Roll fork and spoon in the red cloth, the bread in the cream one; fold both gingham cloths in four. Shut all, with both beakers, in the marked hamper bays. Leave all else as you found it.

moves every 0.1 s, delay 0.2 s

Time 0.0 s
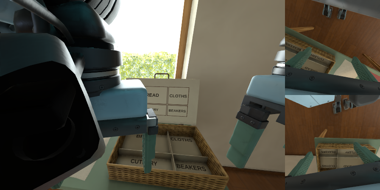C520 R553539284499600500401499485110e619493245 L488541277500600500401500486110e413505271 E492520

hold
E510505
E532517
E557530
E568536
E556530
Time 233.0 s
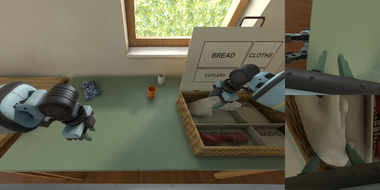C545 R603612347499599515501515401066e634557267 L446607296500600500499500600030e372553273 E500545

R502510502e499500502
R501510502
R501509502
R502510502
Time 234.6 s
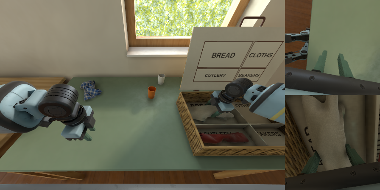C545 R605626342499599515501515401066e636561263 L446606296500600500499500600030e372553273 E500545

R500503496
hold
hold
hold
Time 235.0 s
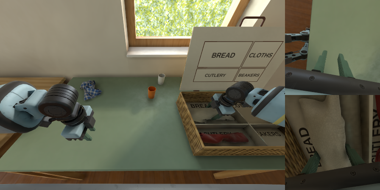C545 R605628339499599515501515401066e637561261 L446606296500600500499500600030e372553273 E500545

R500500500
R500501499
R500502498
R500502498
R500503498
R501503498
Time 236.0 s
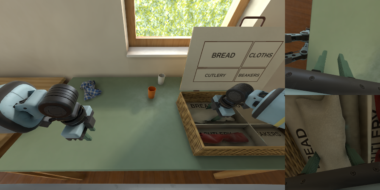C545 R605630338499599515501515401066e637561260 L446606296500600500499500600030e372553273 E500545

hold
hold
hold
hold
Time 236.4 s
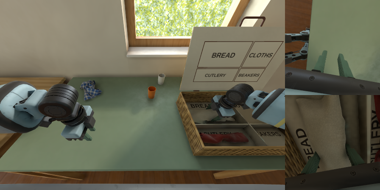C545 R605630338500599515501515401066e637562260 L446606296500600500499500600030e372553273 E500545

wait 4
R500501500500500500512
R500501500500500500522
hold
hold
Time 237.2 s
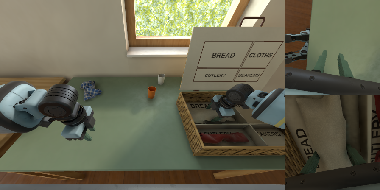C545 R605630338500599515501515401077e637562260 L446606296500600500499500600030e372553273 E500545

R500499500
hold
hold
hold
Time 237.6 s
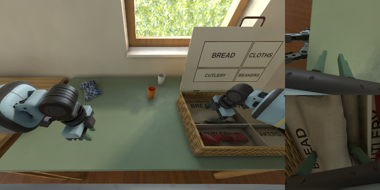C545 R605630338500599515501515401088e637562260 L446606296500600500499500600030e372553273 E500545

R500494499
R500487499
R500480498
R500476497
R501474496
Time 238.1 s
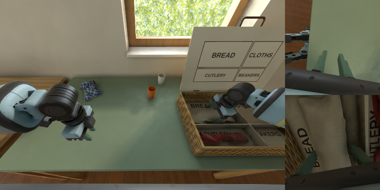C545 R605628338500599515501515401088e638561260 L446606296500600500499500600030e372553273 E500545

R500473496
R500474496
R500474496
R500474496
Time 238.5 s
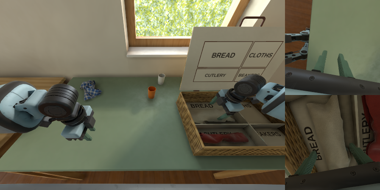C545 R605616336500599515501515401088e639558258 L446606296500600500499500600030e372553273 E500545

R500474496
R499474496
R500474496
R500479497
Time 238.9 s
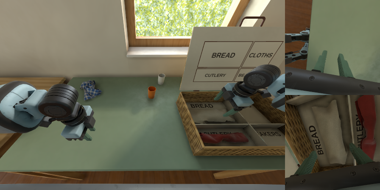C545 R605605334500599515501515401088e640555256 L446606296500600500499500600030e372553273 E500545

R500485498
R500492499
hold
hold
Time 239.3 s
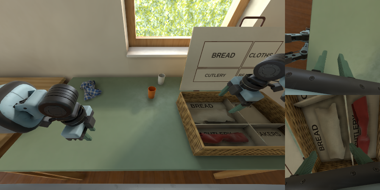C545 R605595333499599515501515401088e640552256 L446606296500600500499500600030e372553273 E500545

hold
R490500498499500500497e499497503
R479500497498500500500
R468499496498500499500
R460499494498500500500
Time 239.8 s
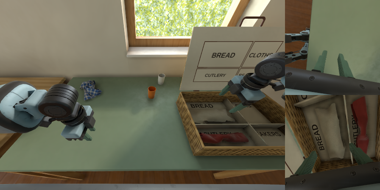C545 R603595332499599515501515401088e640552257 L446606296500600500499500600030e372553273 E500545

R456500493497500500500
R457500493497500500497
R457500494497500500500e484499525
R456499494497500500497
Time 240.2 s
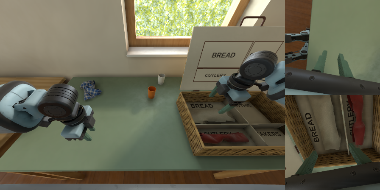C545 R587594330500599511501511401085e636552264 L446606296500600500499500600030e372553273 E500545

R457499494497500500500
R457499493497500500497
R457500493497500500500
R457500494497500500497
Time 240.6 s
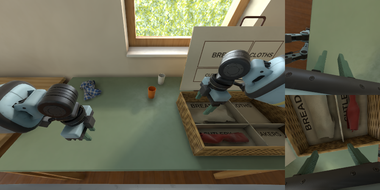C545 R569594327500600507501507400079e628552275 L446606296500600500499500600030e372553273 E500545

R457499494497500501500
R458499494497500501497e473498522
R465499494497500500500
R474500496498500500497
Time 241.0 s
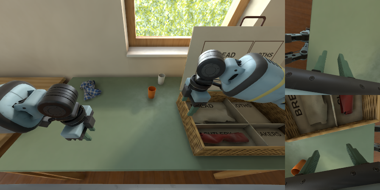C545 R550594324500600503501503400073e617553286 L446606296500600500499500600030e372553273 E500545

R486501498
R495500499500500500497
hold
R501500500500500500497
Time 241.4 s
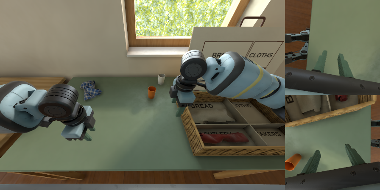C545 R539594322500600500501500400067e609553292 L446606296500600500499500600030e373553273 E500545

hold
R500500500500500501497
hold
R500500500500499500497
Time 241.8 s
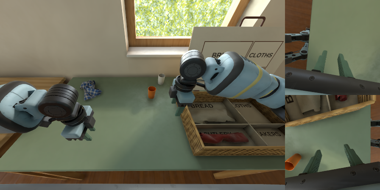C545 R538594322501600500501500400061e609553293 L446606296500600500499500600030e372553273 E500545

hold
R500500500500500500497
hold
R500500500500500500497
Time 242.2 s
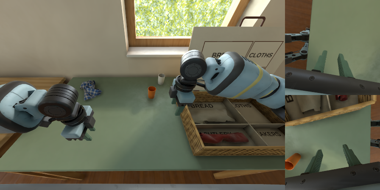C545 R538594322500600500502500400055e609553293 L446606296500600500499500600030e372553273 E500545

hold
R500500500500500500497
hold
R500500500500500500497
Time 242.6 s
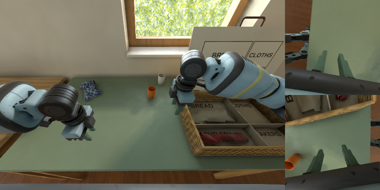C545 R538594322500600500501500400049e609553292 L446606296500600500499500600030e372553273 E500545

hold
R500500500500500500497 E493497
E473491
E442482
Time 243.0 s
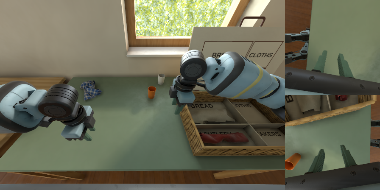C545 R538594322500600500501500400043e609553292 L446606296500600500499500600030e372553273 E500545

E409473
E380464
E360457
E349454
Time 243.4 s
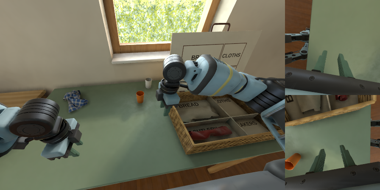C541 R520595327500600500521500402040e595554312 L435607284500600500480500598030e367554246 E489541

E350454
E363458
E387466
E419476
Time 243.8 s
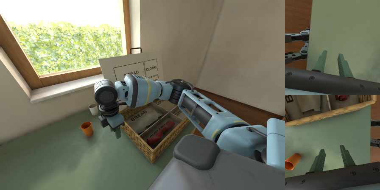C531 R462598320500600500574500432040e532557351 L418611235500600500427500568030e384557165 E453530

hold
hold
hold
hold
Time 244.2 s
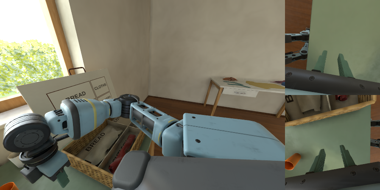C523 R431600297500600500595500468040e482559353 L424613201500600500406500533030e421560124 E430523

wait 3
E502499
E513499
E533499
E558499
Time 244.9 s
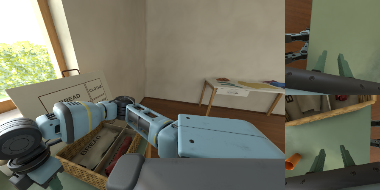C523 R429600296500600500595500469040e480560353 L424613200500600500405500531030e423560123 E429523

E584498
E608498
E630497
E649497
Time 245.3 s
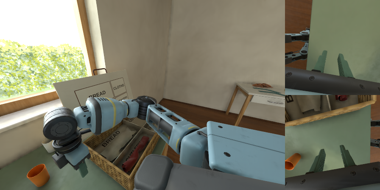C523 R443601309500600500587500451040e504560355 L420613216500600500413500549030e403560140 E440523

E663497
E674497
E679496
E680496
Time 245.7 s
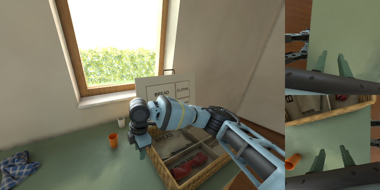C522 R506601328500600500535500406040e582560324 L428613272500600500465500594030e367560225 E480522

E676496
E668497
E655497
E637497
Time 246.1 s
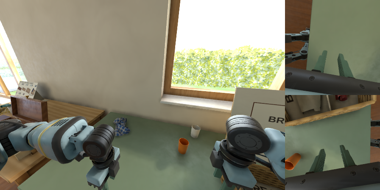C521 R572601297500600500460500408040e624560241 L477614312500600500540500591030e400560321 E524521

E617497
E593498
E567499
E540499
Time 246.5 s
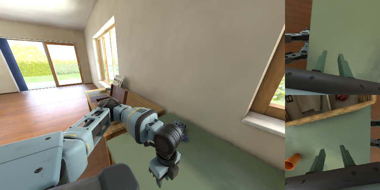C520 R596601247500600500416500446040e608560172 L525614312500600500584500554030e466561362 E558520

hold
hold
hold
hold
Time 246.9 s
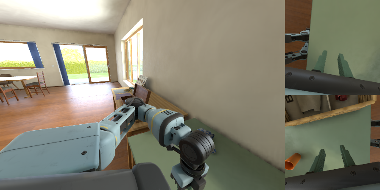C520 R597601230500600500407500462040e595561153 L539614306500600500593500537030e490561366 E569520

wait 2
E499501
E487505
E462514
E428526
E396537
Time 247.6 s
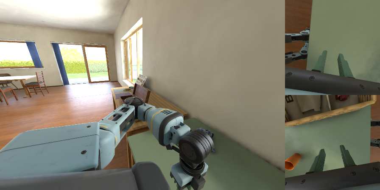C521 R597601232500600500408500460040e597560156 L538614307500600500592500539030e487560366 E567521

E370546
E354552
E351553
E360550
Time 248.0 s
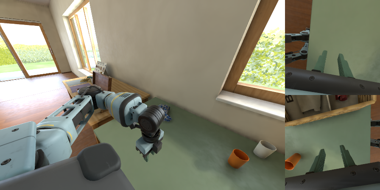C530 R588598273500600500434500424040e621557204 L502611316500600500566500575030e431558347 E542530

E380543
E408533
E444520
hold
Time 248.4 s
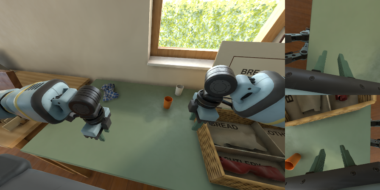C541 R555595313500600500482500402040e618554270 L459608305500600500519500598030e382554296 E511541

hold
hold
hold
hold
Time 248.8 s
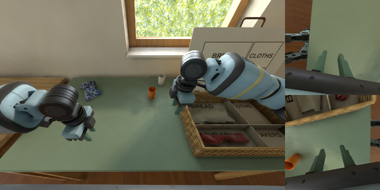C545 R538594322500600500501500400040e609553292 L446606296500600500499500600030e372553273 E500545

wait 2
B500502500
B500505500
B501508500
B501512500
B501516500
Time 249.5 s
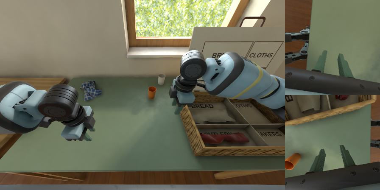C545 R538594322500600500501500400040e609553293 L446606296500600500499500600030e373553273 E500545

B501519501
B501522501
B501525500
B501527500
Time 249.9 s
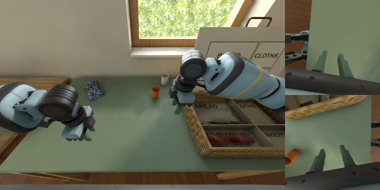C545 R538594322500600500501500400040e610553292 L446606296500600500499500600030e374553273 E500545

B502530501
B502532501
B502534500
B502536500
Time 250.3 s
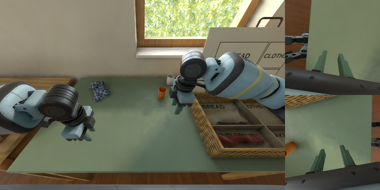C545 R538594322500600500501500400040e610553292 L446606296500600500499500600030e374553273 E500545

B502538501
B502539501
B502538501
B502539501
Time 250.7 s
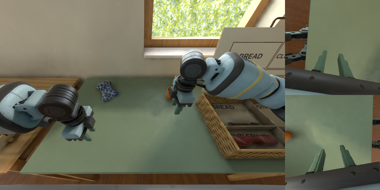C545 R538594322500600500501500400040e611553292 L446606296500600500499500600030e374553273 E500545

B502539501
B502538500
B502538500
B502537501
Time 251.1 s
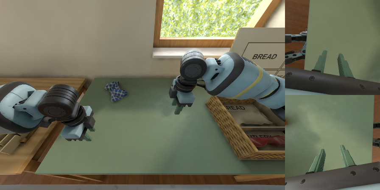C545 R538594322500600500501500400040e611553292 L446606296500600500499500600030e374553273 E500545

B502535501
B502534501
B502532500
B502529500
